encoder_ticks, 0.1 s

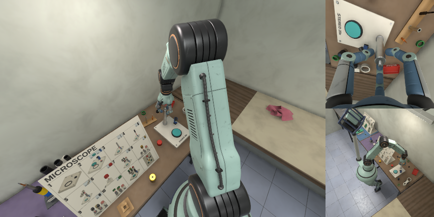R joints 30 25 106 5 43 -23, 407 -245 960, 1 -1 -100, 98 -19 1, 30, tips 0 -23 146, 20 12 147, -20 12 146. Torso joints 290. Base. Camera 29 153 1543, 50 -49 -72, -70 -71 0
2395,2334,3251,2108,2532,1783,30,0,-23,146,20,12,147,-20,12,146,290,0,0,2048

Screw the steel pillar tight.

2395,2335,3249,2108,2535,1490,31,0,-23,146,20,11,147,-20,11,146,290,0,0,2048
